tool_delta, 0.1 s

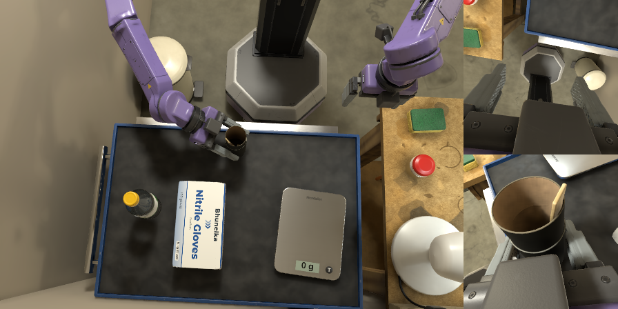R 13 1028 255, 82 47 -33, -38 0 -93, 63. L 292 812 299, 0 100 0, -100 0 5, 94. Camera 1080, 0 98 22, 100 0 0

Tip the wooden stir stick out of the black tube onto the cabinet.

R500500500500500500496 L500500500
